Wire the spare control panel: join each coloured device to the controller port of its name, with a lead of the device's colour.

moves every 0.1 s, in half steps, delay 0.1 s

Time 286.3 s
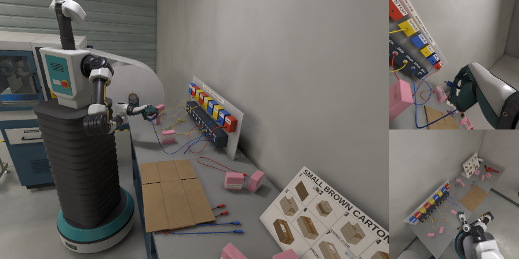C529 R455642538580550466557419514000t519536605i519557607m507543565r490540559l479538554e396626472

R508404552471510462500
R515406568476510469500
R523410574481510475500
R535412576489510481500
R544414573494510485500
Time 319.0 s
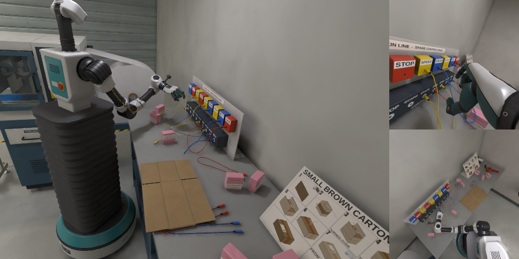C529 R488633599562578492559446439037t515511614i515583614m506544575r490540566l479539559e405646561

R490496480470432509500
R484504485471430511500
R477510487471430511500
R473514492474432510500
R474516495477438510500
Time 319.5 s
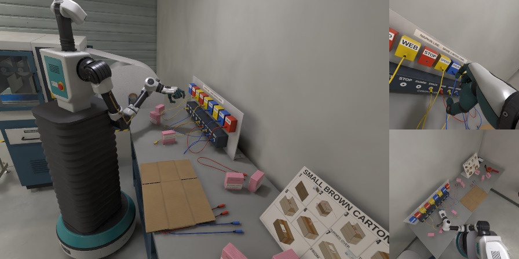C529 R485635595555583507584445499037t515511614i515583614m506544575r490540566l479539559e399655543

R476512499481450508500
R479510501483460505500
R486504502490476503500
hold
hold
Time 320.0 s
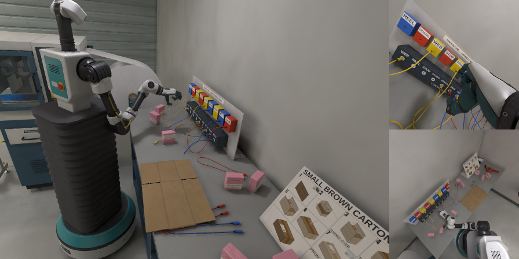C529 R480638595547587514580452535037t515511614i515583614m506544575r490540566l479539559e402658530

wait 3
R499498502
hold
R499498502
hold
hold
B499499495
B496497480
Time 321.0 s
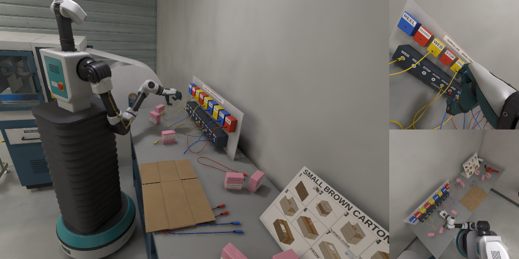C529 R480638595547587514580452535037t515511614i515583614m506544575r490540566l479539559e402658530

B492495463
B489493453
B490493455
B493495468
hold
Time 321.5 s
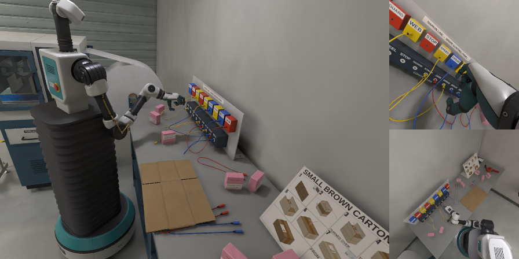C529 R487638570548587507584452523037t515511614i515583614m506544575r490540566l479539559e401658517

hold
hold
hold
hold
hold
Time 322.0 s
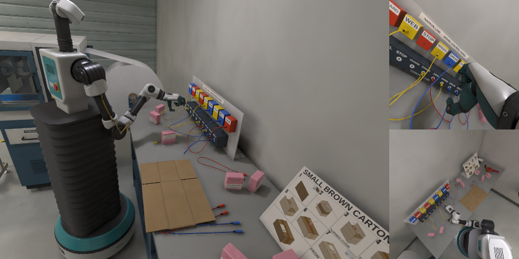C529 R487638570548587507585452523037t515511614i515583614m506544575r490540566l479539559e400658516

hold
hold
hold
R498496503
hold
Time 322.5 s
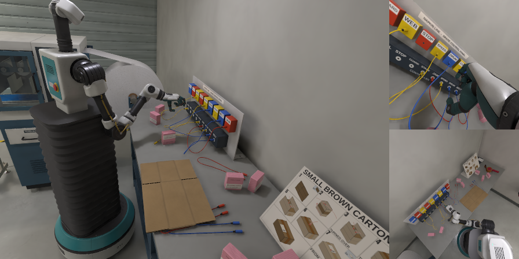C529 R487638569548587507585452523037t515511614i515583614m506544575r490540566l479539559e400658516

R490504503496488502500
R481514505489470507500
R466524511483452509500
R455530515479438511500
R445534518477428513500
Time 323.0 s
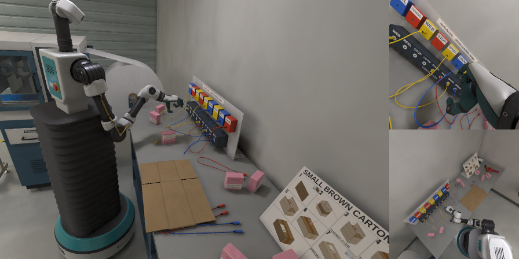C529 R483642571542590510578459546037t515511614i515583614m506544575r490540566l479539559e402658510

R442536518475424513500
R439540516475424513500
R436542513476426514500
R437542506476426514500
R437542499477424513500
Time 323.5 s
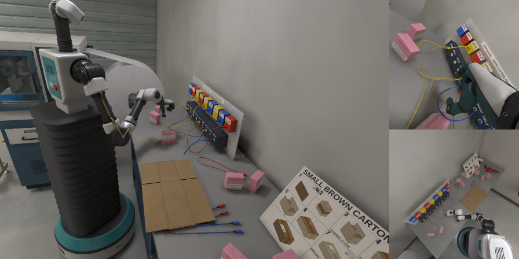C529 R468653574525596511535481591037t515511614i515583614m506544575r490540566l479539559e412653490

R436546488477424513500
R436550475480424512500
R435554459481422511500
R438554446484422510500
R445554434488422509500
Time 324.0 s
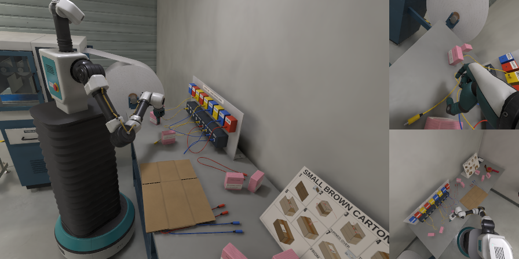C529 R451666567511599504471499596037t515511614i515583614m506544575r490540566l479539559e424641475

R455552424493424505500
R473548428500430500500
R487544439505436497500
R501538457509446495500
R509534476512456494500
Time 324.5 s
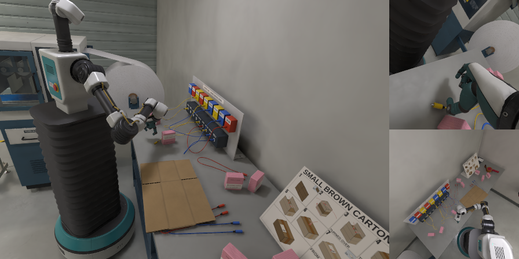C529 R443679550508599508421501561037t515511614i515583614m506544575r490540566l479539559e431626462

R510526490512468494500
R508520496512476494500
R504510498508486496500
hold
hold
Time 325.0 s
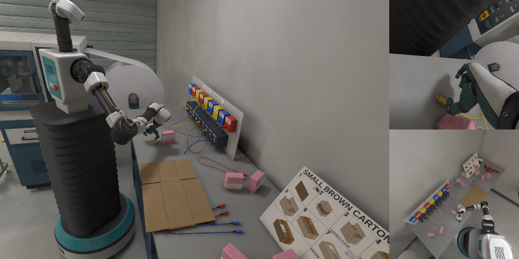C529 R445684548509598519409500541037t515511614i515583614m506544575r490540566l479539559e430626462

hold
hold
hold
R499498504
R498498506
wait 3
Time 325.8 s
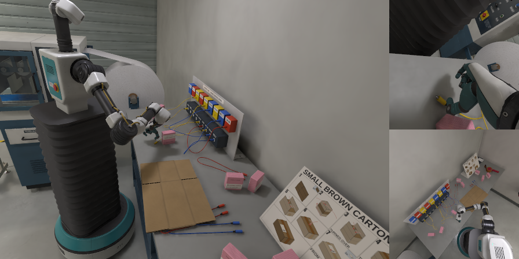C529 R445684548509598519409500542037t515511614i515583614m506544575r490540566l479539559e430627462

R509508495500498500500
R517520491
R517528491
R511528496
R503526500
R499520502
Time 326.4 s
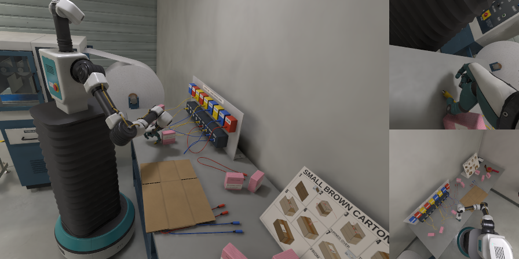C529 R449689546508598519409500541037t515511614i515583614m506544575r490540566l479539559e428630463

R493512505
R489504507
R483500512497504500500
R476498517494508501500
R470498525493514502500
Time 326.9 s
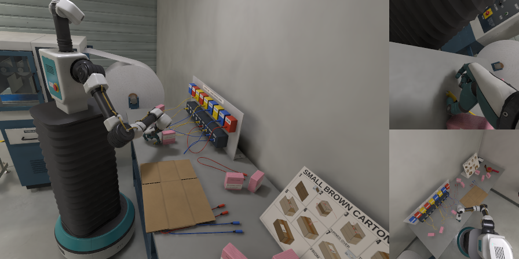C529 R447693547508598519409500542037t515511614i515583614m506544575r490540566l479539559e425635466

R468498531492516504500
R467498535491520505500
R466496537489520507500
R466498540488522509500
R469498542488522509500
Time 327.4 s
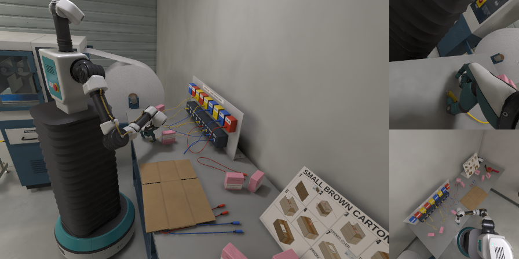C529 R439693554507599510416500555037t515511614i515583614m506544575r490540566l479539559e415645473

R473498545487524510500
R477496543486524512500
R480498538486520512500
R484496530489516511500
R492486519489514511500
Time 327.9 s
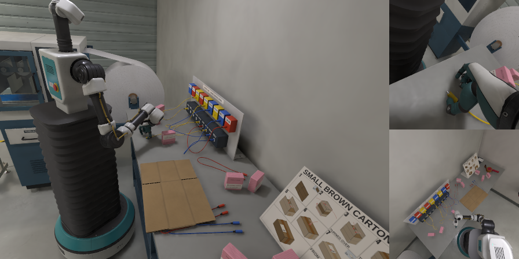C529 R432693564498600498429500570037t515511614i515583614m506544575r490540566l479539559e405655489

R499476507487510513500
R507466498486508515500
R508464493489506514500
R504474495493504509500
hold
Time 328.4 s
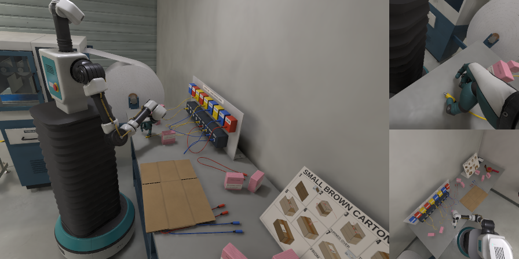C529 R432687565486598488435500576037t515511614i515583614m506544575r490540566l479539559e409654493

R499496502
hold
hold
R519492492495500506500t502510493i501488493
R538488481490502513500t502511493
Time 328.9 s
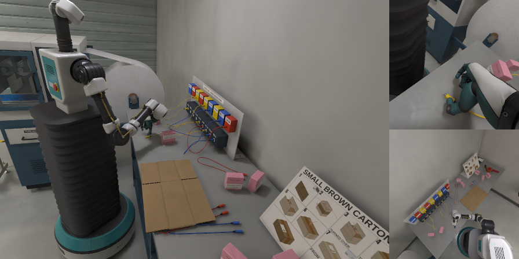C529 R432686565484598487436500577037t515511614i515583614m506544575r490540566l479539559e411654493

R544496479490502513500t502510494i502490495
R535508484493502509500t501505498i501494499
R519510492t500501500
Ri500497500
Rt500503500
